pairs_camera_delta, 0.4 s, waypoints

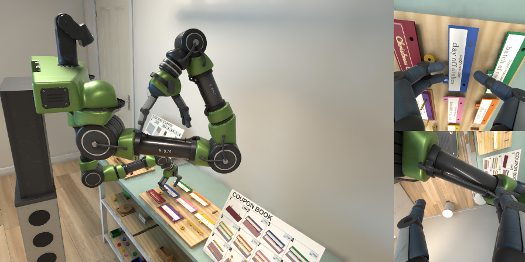R -94 -18 759, -7 93 35, 86 -13 50, 126, tips 0 -75 146, 12 74 147, -12 74 147. L -155 334 1528, -6 93 35, 77 -18 61, 48, tips 0 33 130, 12 -32 131, -12 -32 131. Base. Camera 1707, 6 -93 -35

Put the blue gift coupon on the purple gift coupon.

R: position x=+0 y=-1 z=+0 rotation rx=+0.0 ry=+0.0 rz=-0.1 | L: position x=-1 y=+13 z=+5 rotation rx=-0.1 ry=-0.4 rz=+0.0 grip=-1 thumb thumb_x=+0 thumb_y=+0 thumb_z=+0 index index_x=+0 index_y=+1 index_z=+0 middle middle_x=+0 middle_y=+0 middle_z=+0 | base forward=+0 left=+1 turn_left=+0.0
